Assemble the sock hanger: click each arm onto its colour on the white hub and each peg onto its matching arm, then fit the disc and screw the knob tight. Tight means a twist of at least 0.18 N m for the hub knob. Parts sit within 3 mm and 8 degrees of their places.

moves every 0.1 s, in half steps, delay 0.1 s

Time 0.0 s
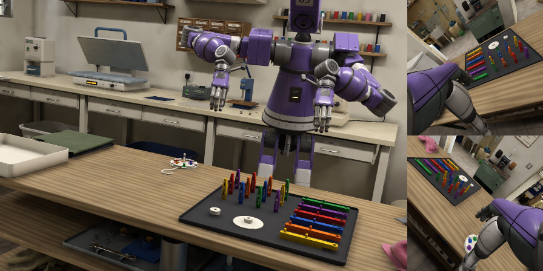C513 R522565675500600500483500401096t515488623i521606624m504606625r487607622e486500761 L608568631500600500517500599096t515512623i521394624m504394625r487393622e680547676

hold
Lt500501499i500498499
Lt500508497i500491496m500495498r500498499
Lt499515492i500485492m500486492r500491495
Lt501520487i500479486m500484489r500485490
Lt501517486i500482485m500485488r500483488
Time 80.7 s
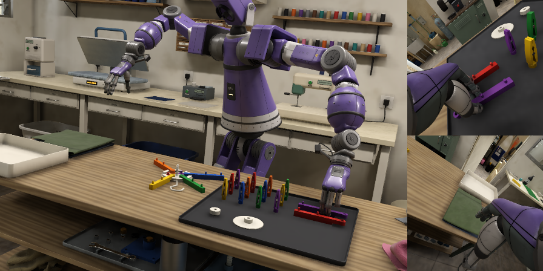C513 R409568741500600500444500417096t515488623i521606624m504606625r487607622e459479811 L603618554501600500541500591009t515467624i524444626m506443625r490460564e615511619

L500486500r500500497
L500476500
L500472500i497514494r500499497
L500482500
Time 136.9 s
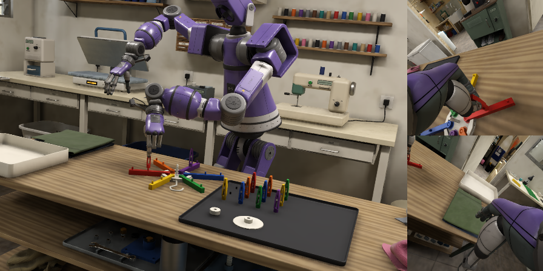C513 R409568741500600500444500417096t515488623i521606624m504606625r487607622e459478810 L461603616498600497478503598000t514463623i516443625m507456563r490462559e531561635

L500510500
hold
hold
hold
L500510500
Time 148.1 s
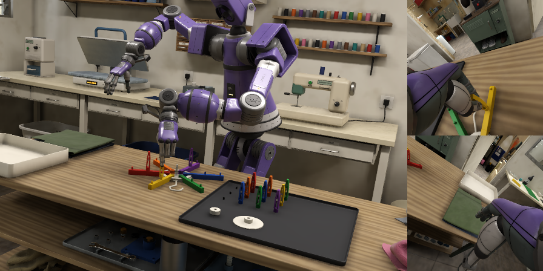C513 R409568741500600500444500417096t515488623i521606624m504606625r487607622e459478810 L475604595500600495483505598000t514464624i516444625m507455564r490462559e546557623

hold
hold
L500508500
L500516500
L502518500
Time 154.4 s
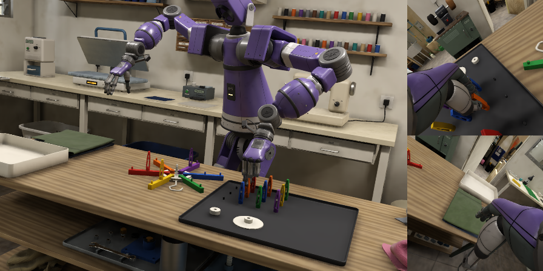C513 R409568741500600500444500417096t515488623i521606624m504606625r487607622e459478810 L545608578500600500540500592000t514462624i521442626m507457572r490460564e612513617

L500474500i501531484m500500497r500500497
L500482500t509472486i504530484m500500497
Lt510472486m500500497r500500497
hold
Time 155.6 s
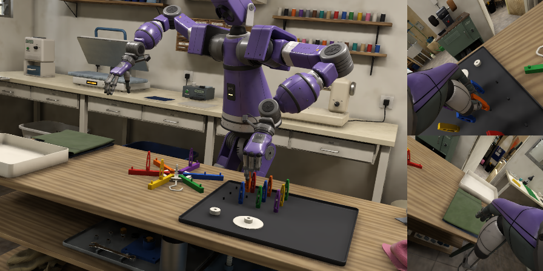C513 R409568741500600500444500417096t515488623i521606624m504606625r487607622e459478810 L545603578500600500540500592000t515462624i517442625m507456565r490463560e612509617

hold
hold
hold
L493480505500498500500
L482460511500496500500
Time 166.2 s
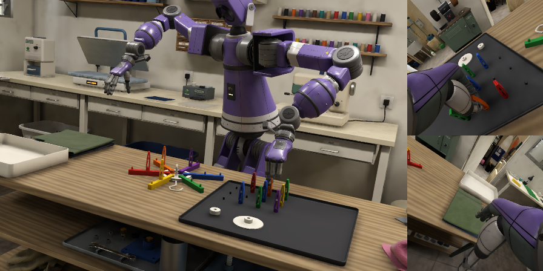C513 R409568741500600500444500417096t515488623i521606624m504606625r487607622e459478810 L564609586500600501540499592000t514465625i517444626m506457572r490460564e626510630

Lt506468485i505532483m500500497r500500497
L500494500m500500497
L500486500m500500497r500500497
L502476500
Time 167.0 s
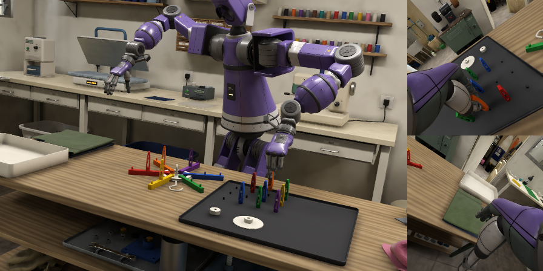C513 R409568741500600500444500417096t515488623i521606624m504606625r487607622e459478810 L564604586500600501540499592000t513464624i516444626m506457566r490459557e628509632

Lt508468485m500499498r500499499
Lr500503501
hold
hold
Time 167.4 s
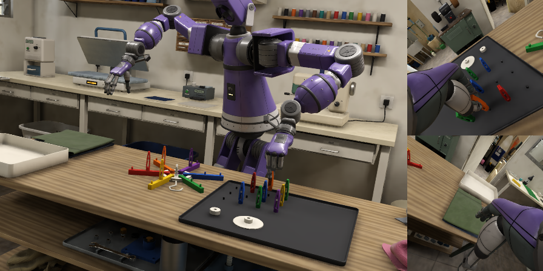C513 R409568741500600500444500417096t515488623i521606624m504606625r487607622e459478810 L564604586500600501540499592000t514464624i516444626m506455564r490460557e628508632

Lr500502501
hold
hold
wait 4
L500476500
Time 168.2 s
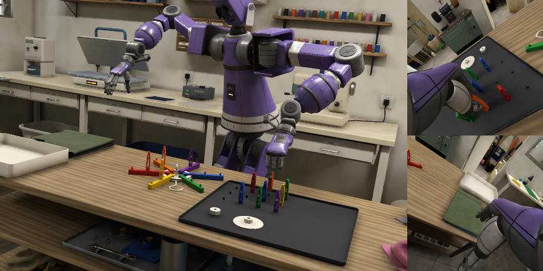C513 R409568741500600500444500417096t515488623i521606624m504606625r487607622e459478810 L564604586500600501540499592000t514464624i516444626m506455563r490463559e628508632

L500452500
L500434500
L496430501
L474438500500498500500
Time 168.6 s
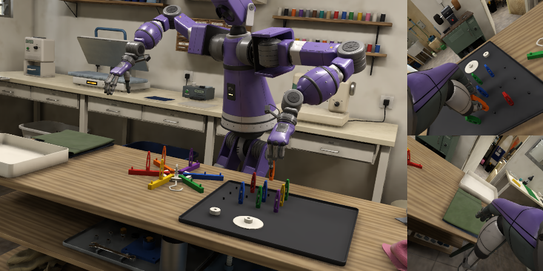C513 R409568741500600500444500417096t515488623i521606624m504606625r487607622e459478810 L564593586500600500540500592000t514464624i516444626m506455563r490463559e631505636

L445454499500496500500
L413474499500492500500
L386486501500490500500
L378494503500488502500
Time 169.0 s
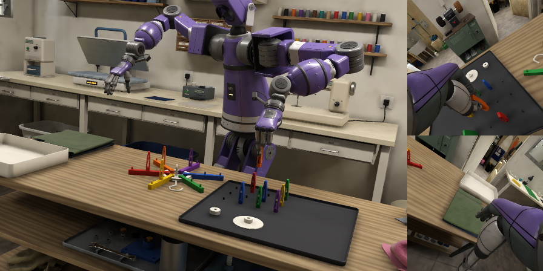C513 R409568741500600500444500417096t515488623i521606624m504606625r487607622e459478810 L550584586500600501536500593000t514464624i516444626m506455563r490463559e627505632

L373498509498488502500
L374500515498486500500
L373500521500486500500
L378500528500486500500
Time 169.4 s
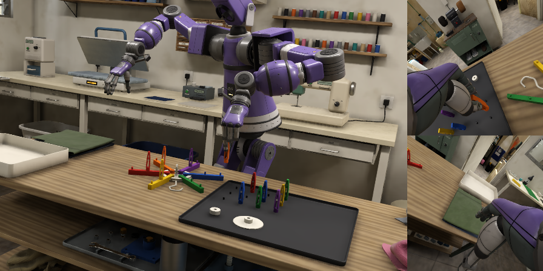C513 R409568741500600500444500417096t515488623i521606624m504606625r487607622e459478810 L523584588499600500526500596000t514464624i516444626m506455563r490463559e606513613

L380498534498486502500e365522459
L383500545498484502500e361518472
L387500554498484500500e360520486
L396500563500482500500e364522501
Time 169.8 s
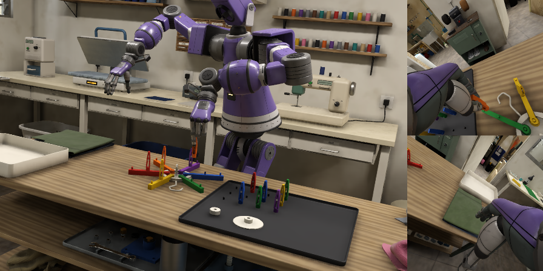C513 R409568741500600500444500417096t515488623i521606624m504606625r487607622e459478810 L497584596498600499515501599000t514464624i516444626m506455563r490463559e577518604

L402502574500482500500e368524514
L412498584498482502500e374522525
L423500594498482502500e380524536
L435502605500484502500e387516543
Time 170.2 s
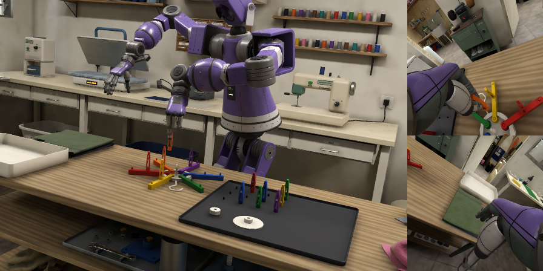C513 R409568741500600500444500417096t515488623i521606624m504606625r487607622e459478810 L477584613498600498501502600000t514464624i516444626m506455563r490463559e548523606

L446500611500484500500e390490548
L460498615500484500500e391466554
L473500609500484500500e405456557
L485510597500486500500e419462557
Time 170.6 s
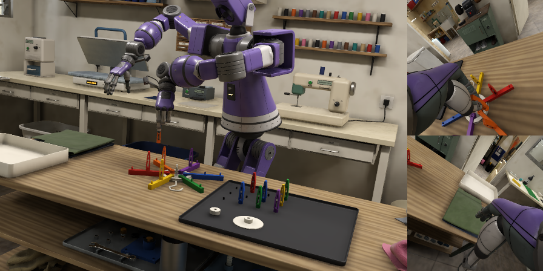C513 R409568741500600500444500417096t515488623i521606624m504606625r487607622e459478810 L466584637498600498489502599000t514464624i516444626m506455563r490463559e524522617

L494526570500490500500e445490547
L497546542e470520531
L499564516e488538520
L500566502500500500500e496538513
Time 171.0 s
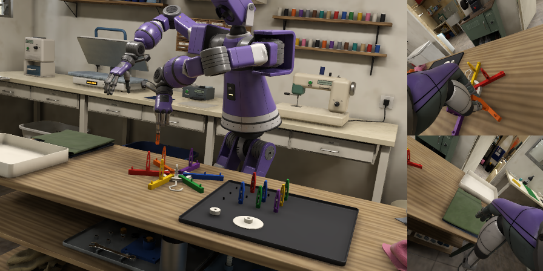C513 R409568741500600500444500417096t515488623i521606624m504606625r487607622e459478810 L464591650498600497483502598000t515464624i516444626m506455563r490463559e511519627

L500556500e498530510
L502532502
L500510500
hold
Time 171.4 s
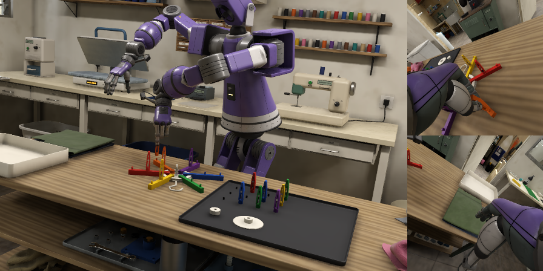C513 R409568741500600500444500417096t515488623i521606624m504606625r487607622e459478810 L464601650498600497483503598000t515464624i516444626m506455563r490463559e511526629

hold
L500506500
L502512502500502500500
L502512502
L500508502
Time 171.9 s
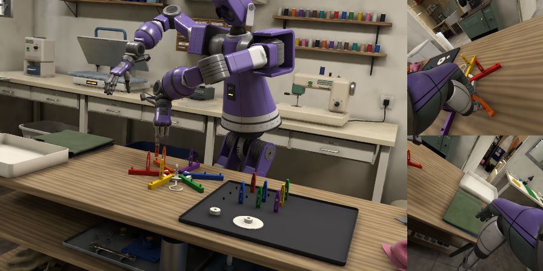C513 R409568741500600500444500417096t515488623i521606624m504606625r487607622e459478810 L465602650498600497483503599000t515464624i516444626m506455563r490463559e511527629

L498508500
L500510500
hold
hold
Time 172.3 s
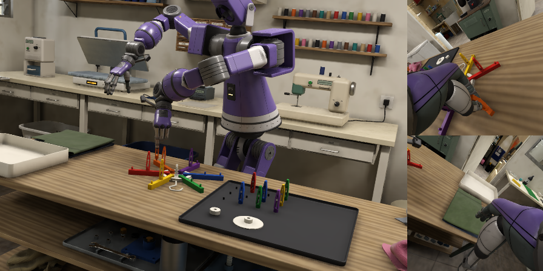C513 R409568741500600500444500417096t515488623i521606624m504606625r487607622e459478810 L465604650498600497483503599000t515464624i516444626m506455563r490463559e511528630

hold
L500510500
L500516500
L500518500
L502518500
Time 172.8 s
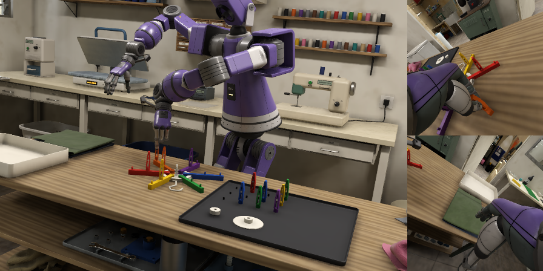C513 R409568741500600500444500417096t515488623i521606624m504606625r487607622e459478810 L464605650498600497483503599000t515464624i516444626m506455563r490463559e511528630

L502514500
L502514500
L502514498502500498500
hold
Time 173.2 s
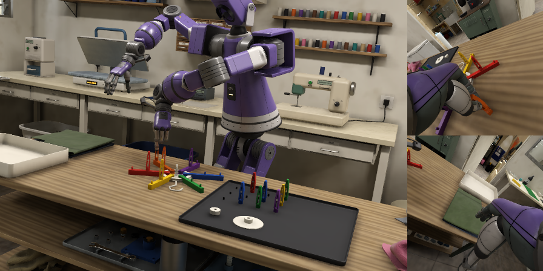C513 R410568741500600500444500417096t515488623i521606624m504606625r487607622e459478810 L464606650498600497483503599000t514464624i516444626m506455563r490463559e511529631

L502506500
L502500500
L502494500
L502490500
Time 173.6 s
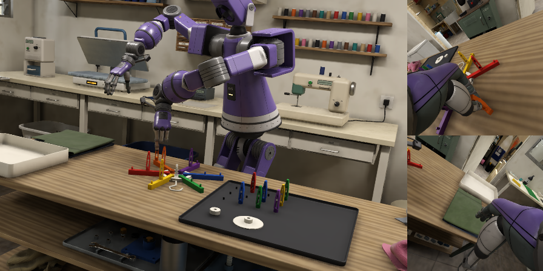C513 R409568741500600500444500417096t515488623i521606624m504606625r487607622e459478810 L464606650498600498483502599000t515464624i516444626m506455563r490463559e511529630

L500490500
hold
hold
hold
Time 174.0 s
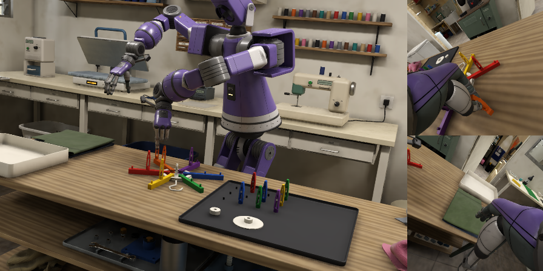C513 R409568741500600500444500417096t515488623i521606624m504606625r487607622e459478810 L465604650498600498483502599000t515464624i516444626m506455563r490463559e511528630

L500506500t503483494i503517493
L500510500t499500500i500501500
Lt500501500i500499500
Lt500501500i499499500
Lt501501499i500498499
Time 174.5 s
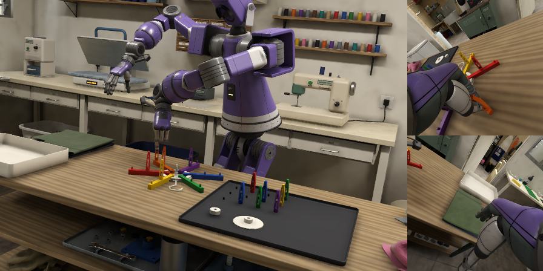C513 R409568741500600500444500417096t515488623i521606624m504606625r487607622e459478810 L464605650498600498483502599003t514466625i516442626m506455563r490463559e511529630

L500494500t501502499i500498499
L500476500t501507499i499491499m500500502r500499503e499480496
L500456498t500512500i498487500m500503504r500499504e500468490
L503444494t500510500i499489500m500501507r500498506e505464485
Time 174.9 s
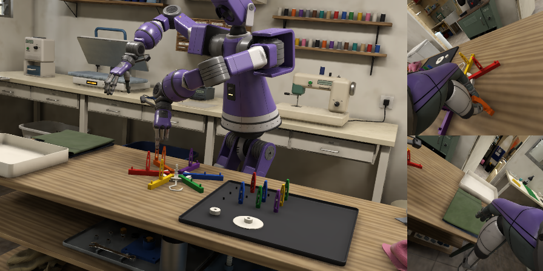C513 R409568741500600500444500417096t515488623i521606624m504606625r487607622e459478810 L465603650498600498483502599007t515469624i516439625m506455564r490462559e511527630

L508444487500502500500t500505501m500500504
L519462461500506500500m500500503
L534484433500510498500m500500502r500499501
L550496409500512498500m500500502e574474436
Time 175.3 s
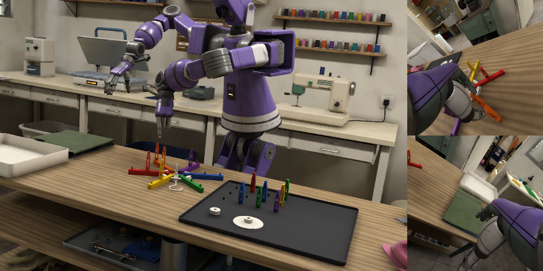C513 R409568741500600500444500417096t515488623i521606624m504606625r487607622e459478810 L467592646498600498486502599022t515479625i515428625m506457570r490460565e514520624

L562500399500514500500m500500502e591470432
L570500400500516500500m500500502r500500501e604474439
L575500403500516498500m500500502e613476446
L580500412500514498500m500499502e617478457
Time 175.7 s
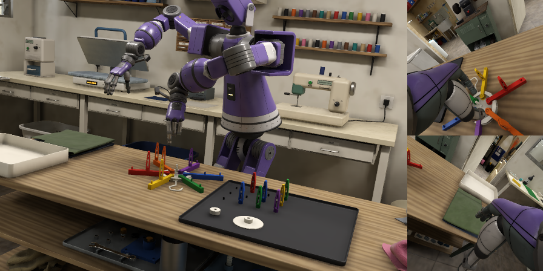C513 R409568741500600500444500417096t515488623i521606624m504606625r487607622e459478810 L479592626498600498496502600021t515479625i515428625m506457572r490460566e534515610

L587502418500514498500e625482467
L593498421500516500500e636482477
L596500427502516500500
L599502434502514500500e649506505
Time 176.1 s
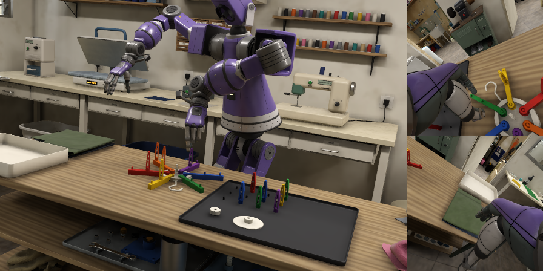C513 R409568741500600500444500417096t515488623i521606624m504606625r487607622e459478810 L498592607499600499508502600022t515479625i515427625m506457574r490460566e561510603

L604500437500514500500
L611502444500514498500
L614500449500514498500
L615500455500514500500
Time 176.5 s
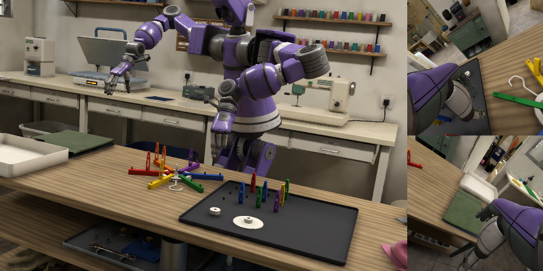C513 R409568741500600500444500417096t515488623i521606624m504606625r487607622e459478810 L521592594499600500519500598022t515479625i515427625m506457574r490460566e594511607

L614500461500514500500
L617500467500514500500
L621500470500512498500e594496591
L622500476500512498500e578484589
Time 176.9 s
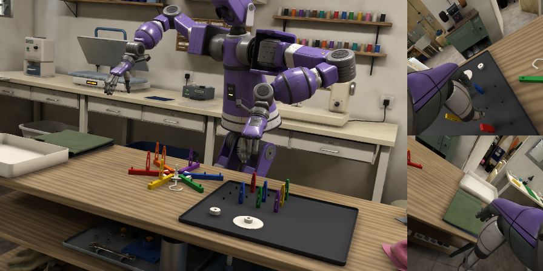C513 R409568741500600500444500417096t515488623i521606624m504606625r487607622e459478810 L546592585499600500530500595022t515479625i515427625m506457574r490460566e621513625

L613502481500512500500
L598512486500510500500
L581524492500508500500
L552536495
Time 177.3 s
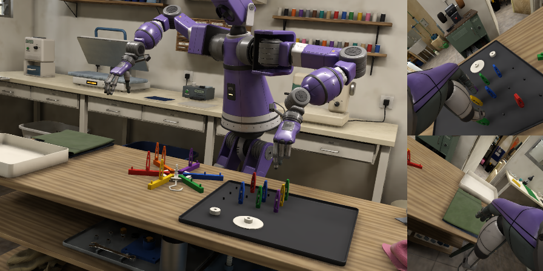C513 R409568741500600500444500417096t515488623i521606624m504606625r487607622e459478810 L570593581500600500538500593022t515479625i515427625m506457574r490460566e634509641

L521540497500502500500
L504526499
L502510500
hold
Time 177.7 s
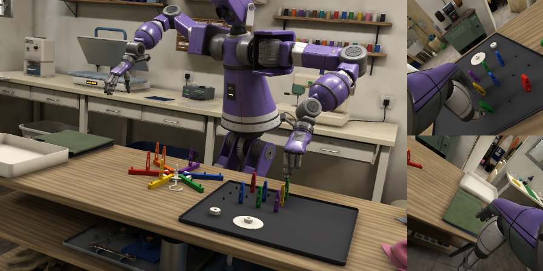C513 R409568741500600500444500417096t515488623i521606624m504606625r487607622e459478810 L577600580500600500540500592022t515479625i515427625m506457574r490460566e635509642

hold
L498516498498500498500t500496500i500503500
L498530498t500493500i500505500
L500536498i500505500
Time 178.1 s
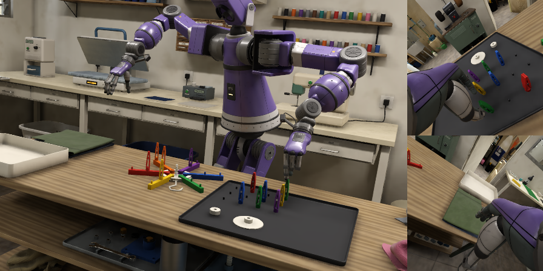C513 R409568741500600500444500417096t515488623i521606624m504606625r487607622e459478810 L577601580500600500540500592021t515478625i515428625m506457574r490460566e635510642

L502534500t500494500i500505500
L500524500t500495500i500505500
L500514500t500495500i500505500
Lt500494500i500505500
